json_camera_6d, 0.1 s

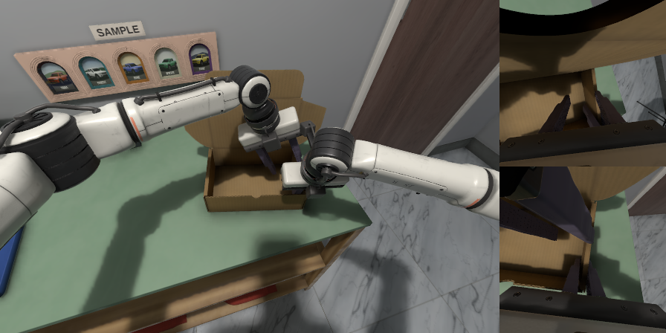R 134 72 601, 1 37 93, 100 -4 1, 14. L 96 -4 594, 38 53 76, 92 -27 -27, 62. Base. Head -2 50. Camera 1286, 0 -64 -76
{"right": {"position": [0.134, 0.072, 0.601], "rotation": [-0.044, -0.927, 0.374, 0.999, -0.045, 0.006], "gripper": 0.014}, "left": {"position": [0.096, -0.004, 0.594], "rotation": [-0.058, -0.805, 0.591, 0.924, -0.268, -0.273], "gripper": 0.062}, "base": [0.000, 0.000, 0.000], "head": [-0.037, 0.874]}

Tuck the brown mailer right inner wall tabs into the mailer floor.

{"right": {"position": [0.134, 0.071, 0.603], "rotation": [-0.044, -0.924, 0.379, 0.999, -0.045, 0.007], "gripper": 0.014}, "left": {"position": [0.090, 0.008, 0.608], "rotation": [-0.062, -0.804, 0.591, 0.950, -0.230, -0.213], "gripper": 0.060}, "base": [0.000, 0.000, 0.000], "head": [-0.037, 0.874]}
